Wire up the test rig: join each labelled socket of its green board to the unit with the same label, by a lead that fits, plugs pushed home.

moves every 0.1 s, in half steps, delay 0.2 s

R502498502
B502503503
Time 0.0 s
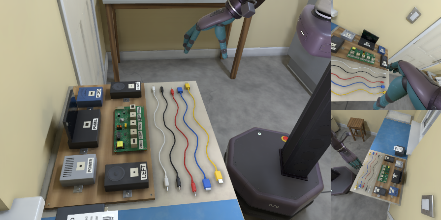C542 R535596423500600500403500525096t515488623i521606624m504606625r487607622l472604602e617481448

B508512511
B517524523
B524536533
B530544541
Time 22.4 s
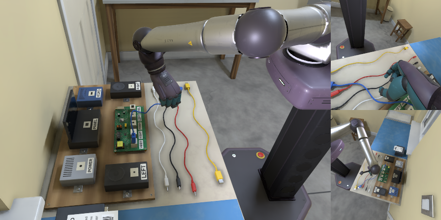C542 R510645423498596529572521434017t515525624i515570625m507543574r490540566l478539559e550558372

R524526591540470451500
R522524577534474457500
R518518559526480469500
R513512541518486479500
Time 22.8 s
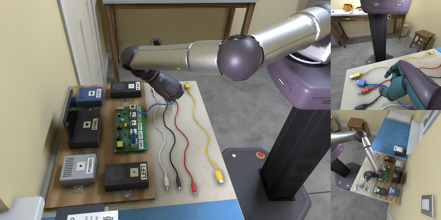C542 R514650441519583553588510453017t515525624i515570625m507543574r490540566l478539559e545575377

R509506524511492487500
hold
R502500507
hold
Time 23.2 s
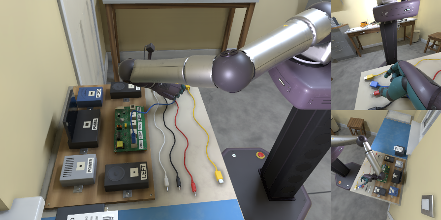C542 R517652449525572565593501462017t515525624i515570625m507543574r490540566l478539559e544584379

hold
hold
R507504511
R513510524500498500500t500505499i501496499
R524518542500496500500t499500500i501500500
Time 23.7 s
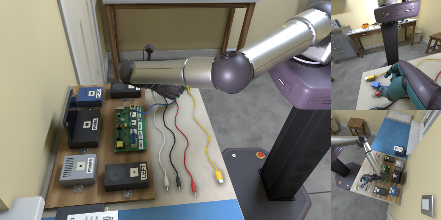C542 R517652450526571566593500463017t515525624i515570625m507543574r490540566l478539559e544585379

R530526555500494500500t500504499i501496499
R528530554t501508499i501492499m500500497r500500497l500500498
R522532546t501512497i501488497l501500497
R513530524t500496501i499503501m500501501r500500501l500500501
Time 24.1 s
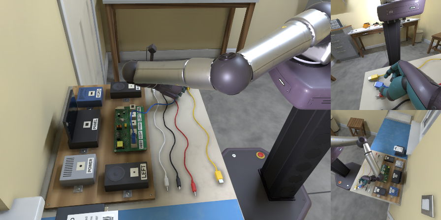C542 R520654455525571566594500465014t515527624i516568625m507543574r490540566l478539559e544587380

R506528506500498500500m500500502l500500502
R498520493l500500502
R498512489t499495501m499500501
hold
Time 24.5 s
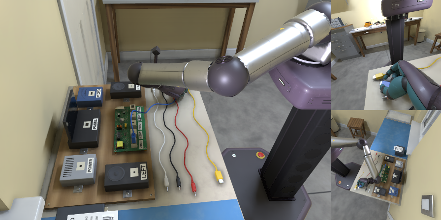C542 R522660461524571567594500466011t516529624i516566625m507543573r490540565l479539559e544590382

Ri500501500
R500502500t498499500
hold
hold
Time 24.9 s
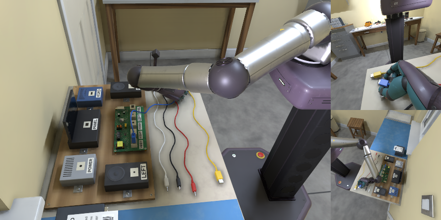C542 R522661459524570567594500466016t517525625i516568625m506543574r490540566l479539559e544591381

Rt497499500i499501501
Rt498505500i499497500
R501500498i499496500
R499500496t499506500i500494500
Rt499505500
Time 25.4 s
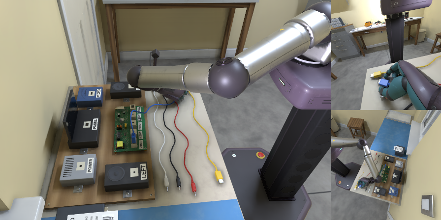C542 R522661459524570567594500466016t516525625i516568626m506543574r490540566l479539559e544591382

Rt499505500i500494500
Rt499503500
R502500501t499509497i501489497r500500499
Rt501520493i503479492m500500497r500500497l500500498
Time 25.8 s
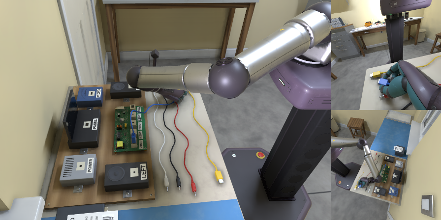C542 R521661458524570567594500467008t516531625i516564626m506543574r490540566l479539559e544590381

Rt502529488i505471487l501500497
R501492503t502528489i505473488m500500497r500500497
R501482503497502501500t502526490i505475489m500500497r500500497l501501497
R499460502497502503500t501517494i503482493m500500497
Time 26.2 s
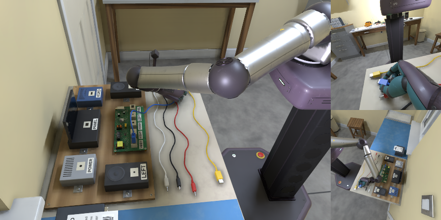C542 R521661458524571567594500467005t516532624i515561626m506544572r490540564l479539558e544590381

R497440501495504507500t500512496i502488496m500500497r500500497l500500498
R484418499491508514500m500500497r500500497l500500498
R470404496485514520500m500500497l500500498e487422506
R444398491476520532500t501512497m500500497r499501497l500501498
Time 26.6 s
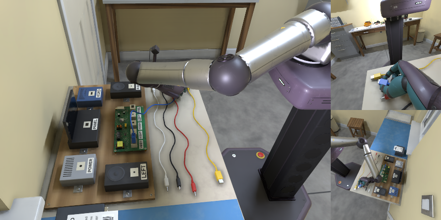C542 R521656458523572565594501466006t516532624i516561626m506544569r491540561l479540555e544587380

R424396488469526542500
R403404486461532550500m500500497l500501499
R391412484458534555500t502513496m500501498r500501499l500501499
R382430480457536557500t502516495i502486495
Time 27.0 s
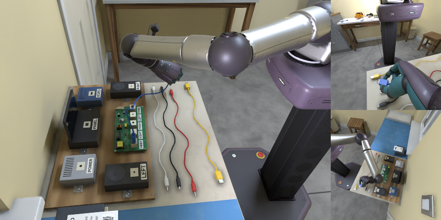C542 R513640456517582554589511456006t515531625i515561626m506544565r490541557l479541552e541572383

R375446476456536559500t502518494i503484494r500502499
R367464473456536559500t501520493i503481493
R364480472454536560500t502522492i504479492
R360492470454536560500t502524491i504477491
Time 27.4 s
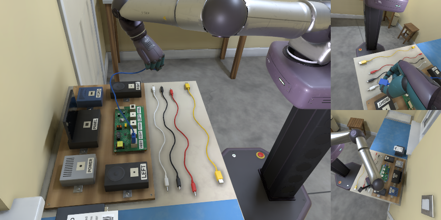C542 R493628452497595531572524435006t516532624i515561625m506545563r490542556l478542551e537554396

R358498470454538560500
R362508469456538561500
R371518470456536561500i504476491
R385536473459534558500
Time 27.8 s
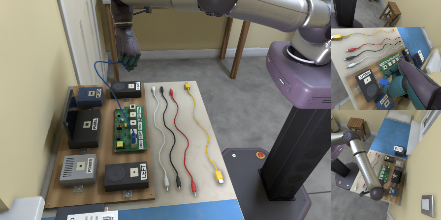C542 R468626446469595510548525416006t515532624i515561625m506545563r490543556l478542551e534549409

R402552477461532552500
R426566483468526544500
R448570491476522534500
R468564493483514524500
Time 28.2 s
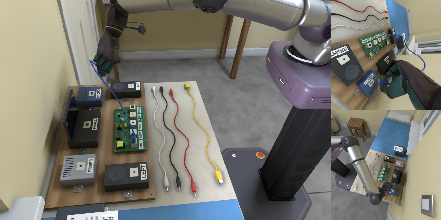C542 R447630441441581498523514404006t515533624i515561626m506545563r490543556l478542551e532551417

R484552497491508514500e492542510
R495538496t502523492m500500499
R501524498t502516495i503483494l500500499
Rt501511497i502488496
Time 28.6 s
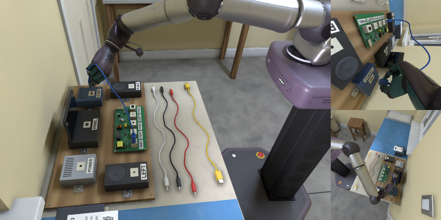C542 R439640439429571495512505401006t515533624i516561626m506545563r490543556l478542551e530557421

R502506501t501512497
hold
hold
hold
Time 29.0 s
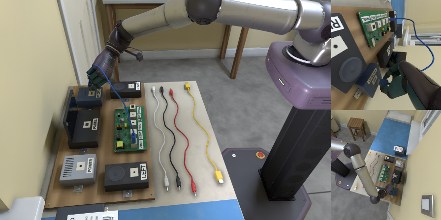C542 R438643439428570496511505401007t515532625i516561626m506545562r490543556l478542550e530560421

R504504501490502499500
R502508501482504496500
R502510501482504496500
R502508501
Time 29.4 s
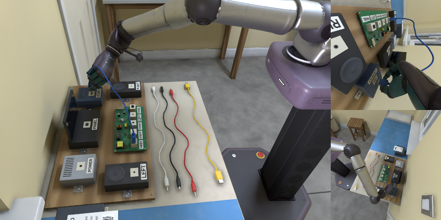C542 R438643439429570494511503401007t515531625i516561626m506545562r490543556l478542550e530560421

R503504499
R502504501
R502504501
R502508501
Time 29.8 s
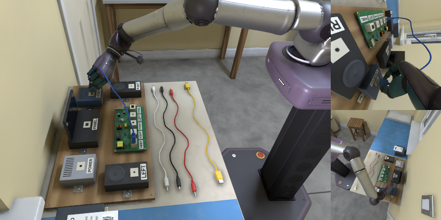C542 R438645439430571491509496401007t515531625i516561626m506545562r490543556l478542550e529562425

R502510501
R503512499
Rt502514496i502487496
Rt503516495i502484495
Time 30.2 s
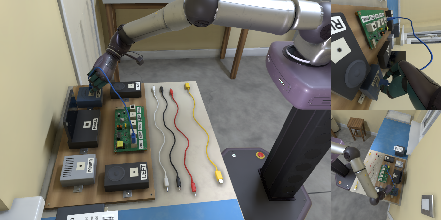C542 R438646439430570491509496401007t514532625i516561626m506545562r490543556l478542550e529563425

Rt503518495i502482494
Rt504520493i503480492
Rt505522492i504477491
Rt505524491i504475490
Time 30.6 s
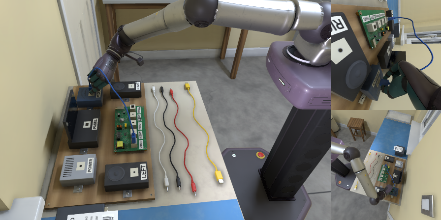C542 R439646439429570491509496401006t512532624i515562626m506545562r490543556l478542550e529564425

R501504503498500499500t506526490i505473489
R505508504496500499500t505528489i502471487
R506512506494500498500
R504508506494500498500t508527489
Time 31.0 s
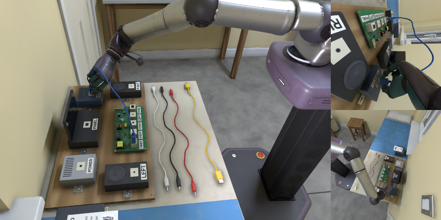C542 R439646438430570490509496401004t510534623i520561626m506545562r490543556l478542550e529564425

R502510505494500498500i503471486
hold
R501512504
R499510502498500499500
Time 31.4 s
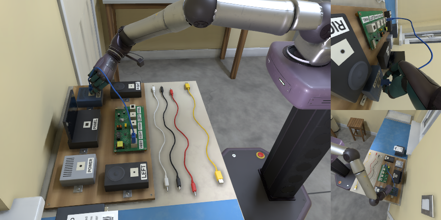C542 R439647439430570488509492401004t508535623i517562626m506545562r490543556l478542550e529565427

hold
R501510503
hold
hold
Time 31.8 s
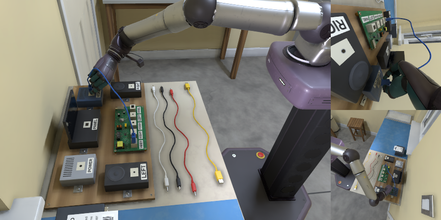C542 R439647439430570487510491401003t507535623i517562626m506545562r490543556l478542550e529566428

R502510505
R504512506
R505512504
R504512501
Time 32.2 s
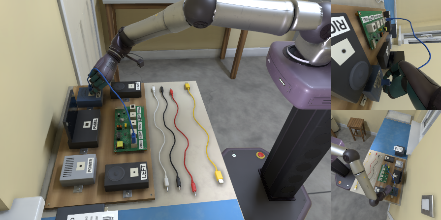C542 R439647439430570486510490401003t507535623i517562626m506545562r490543556l478542550e529566428

hold
R499512502
hold
hold
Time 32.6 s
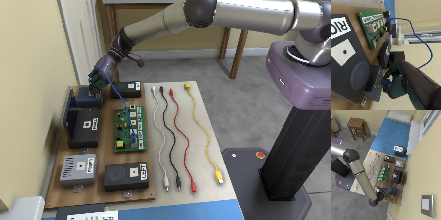C542 R439647439430570486509490401003t507535623i517562626m506545562r490543556l478542550e529566428

hold
hold
hold
hold
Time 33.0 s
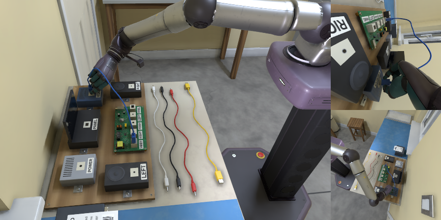C542 R439647439430570486510490401003t507535623i517562626m506545562r490543556l478542550e529566428

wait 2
R503512503t512526490
R504512506
R505512504
R504512501
hold
R501512503
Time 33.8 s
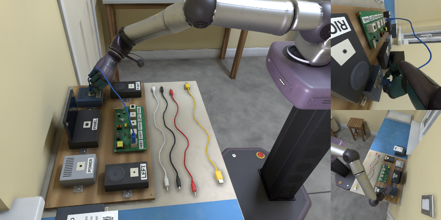C542 R439647439430570486510490401003t507535623i517562626m506545562r490543556l478542550e529566428

hold
hold
hold
R501512503
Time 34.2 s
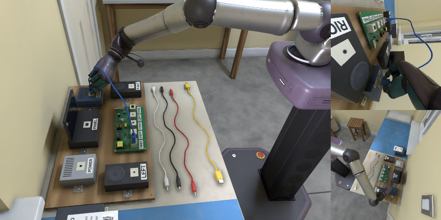C542 R439647439430570486510490401003t507535623i517562626m506545562r490543556l478542550e529566428

hold
hold
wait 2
R503512503
R505512504
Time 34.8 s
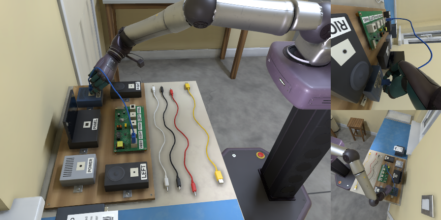C542 R439647439430570486510490401003t507535623i517562626m506545562r490543556l478542550e529566428

hold
R504512501
Rt510526490
R501510503
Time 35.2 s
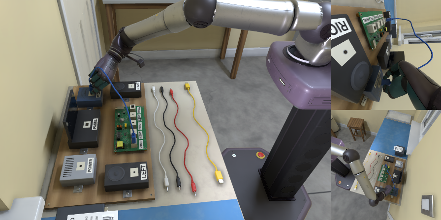C542 R439647439430570486510490401003t507535623i517562626m506545562r490543556l478542550e529566428

hold
hold
R501512503
hold
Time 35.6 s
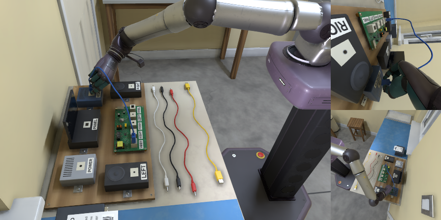C542 R439647439430570486510490401003t507535623i517562626m506545562r490543556l478542550e529566428

hold
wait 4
R502508505499500497500
R502506505494500498500
R502504507491500497500
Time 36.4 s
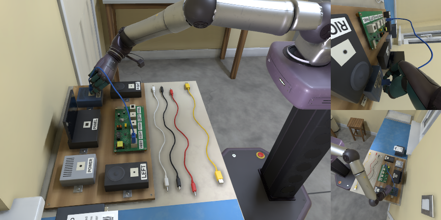C542 R439647439430570486510490401003t507535623i517562626m506545562r490543556l478542550e529566428

R502502507490500499500
R502502507492500497500
hold
hold
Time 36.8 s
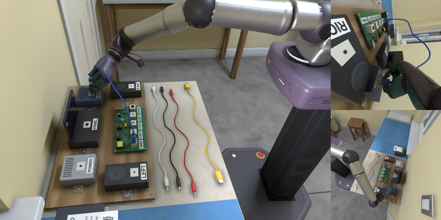C542 R439647439430570483510486401003t507535623i517562626m506545562r490543556l478542550e529567430

hold
R503500503494504500500
R503498503490508499500
R503500503486510497500
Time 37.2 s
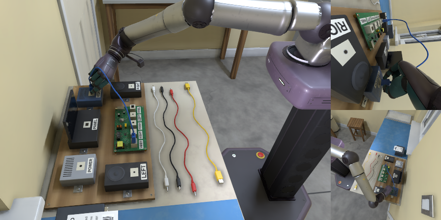C542 R439647439431570482510484402003t507535623i517562626m506545562r490543556l478542550e529567431

R501500503488508498500
R502504501492506499500
R502506501
R502508501
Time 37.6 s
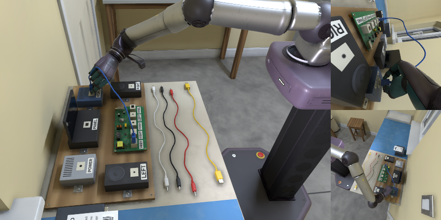C542 R439647440431569480505477403003t507535623i517561626m506545562r490543556l478542550e529567432

R502508501
R501508503
R501508503
hold
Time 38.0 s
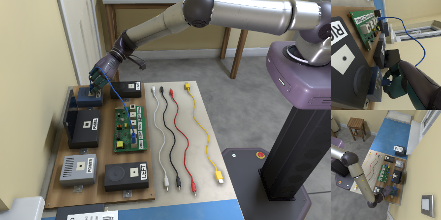C542 R439647439430569480504475403003t506535623i517561626m506545562r490543556l478542550e529567433

hold
R502502501500506500500
R503500499500512500500
R505498498498520499500
R505500498496524499500
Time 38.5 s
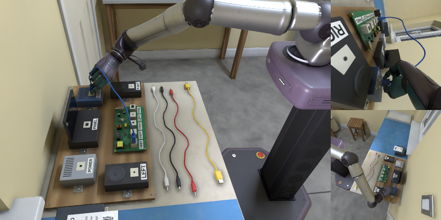C542 R440647439430569480504475403003t506535623i517561626m506545562r490543556l478542550e529567433

R505502498496524499500
R503504499496522499500
R503508499496514501500
R502508501496508501500
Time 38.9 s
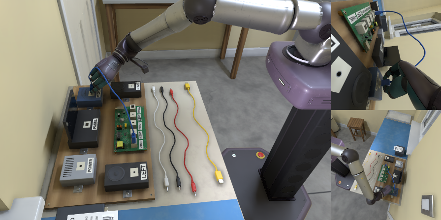C542 R440647439428569487492473404003t506535623i517561626m506545562r490543556l478542550e529563429

hold
hold
R501506503
hold
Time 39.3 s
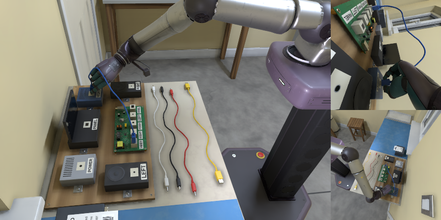C542 R440648439427568490486471405003t506535623i517561626m506545562r490543556l478542550e529562428

hold
R503510503498500499500
R503512503496500499500
R503514503
R501514504496500499500
R501514504
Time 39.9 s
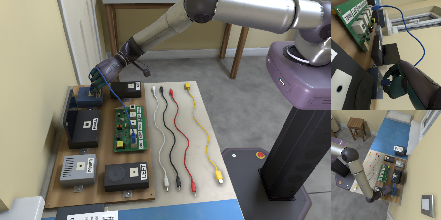C542 R440648439427568489486470406003t505535623i517561626m506545562r490543556l478542550e529562428

hold
hold
R503512503
hold
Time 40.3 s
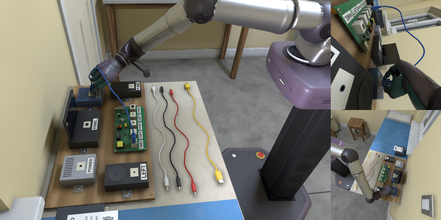C542 R440648439427567488486468406003t505536623i517561626m506545562r490543556l478542550e529563429

hold
R503506503t512523492i503473489m500500501r500500501l500500501
R503500503t511510497i501486495m500500502r500498503l500500503
Rt510496501i499501499m500499507r500497506l501498507
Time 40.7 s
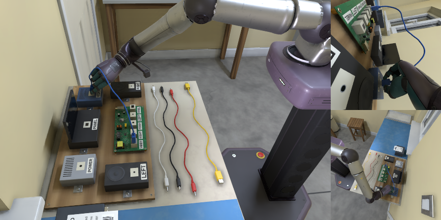C542 R440648439427567488486468406002t505536623i517561626m506545562r490543556l478542550e529563429

R501500503t509490502i499506500m500497509r500498508l501498505
R501498503504496495500t510490502i498506500m500499505r500499508
R499492502510492491500i498505500m500500502l500500502
R497486501517484481500t505493501i499502500m500500502r500500502
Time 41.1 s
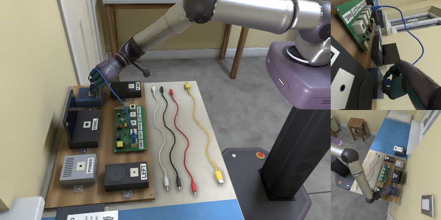C542 R440649439427568488486468406008t512531624i516565626m506543568r490540562l478540556e529563429

R492480497522478472500t504494501i500500499m500500502l500500502
R487470495530470464500i500499500m500500502
R483464494533464461500t499500500m500501502
R485464495533464459500t498502499l501500501
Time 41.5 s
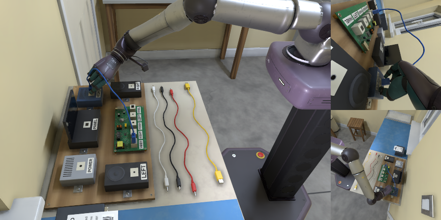C542 R440647440435575488491477403016t517524625i515569626m506543572r490540566l478540558e529562428

R489470496530468464500m500501502
R494478498521480476500t499502500
R499488497511490487500t499501500
hold
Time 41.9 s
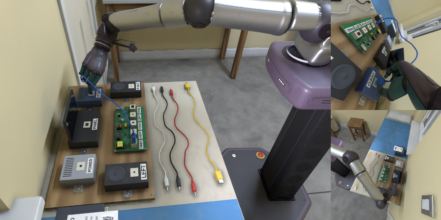C542 R437642439456589493507495400016t516525624i515569626m506543574r490540566l479540559e529568432

R503498499
Rl500499500
hold
hold
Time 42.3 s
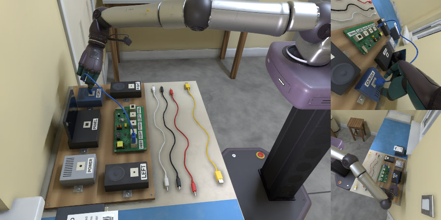C542 R437641438461592495512500401015t515526624i515569626m506544574r490540566l479540559e529571435

hold
hold
R503498499
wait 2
R500496494t500504500i500494500
R498496489
R498496489t500504500i501493499
Rt500504500i501494499
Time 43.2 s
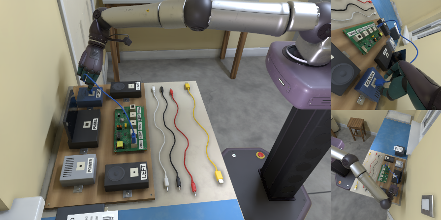C542 R437641438461592495512500401012t515528624i515566626m506544574r490540566l479539559e529571434

hold
R502500501t500503500i500498500
R504506506t500501500
R506510508t500510497i501491497m500500498r500500498l500501499
